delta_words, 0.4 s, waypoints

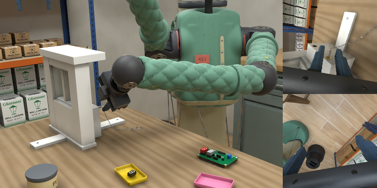R -450 32 1462, 0 100 0, -100 0 1, 110. L -128 320 1004, -41 62 67, 38 79 -49, 24. Camera 421, -1 28 96, 100 4 0

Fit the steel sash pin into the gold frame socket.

R away 1 tipaway 0 L right 43 up 35 near 2 tipnear 6 ccw 14 tipleft 9 open 7
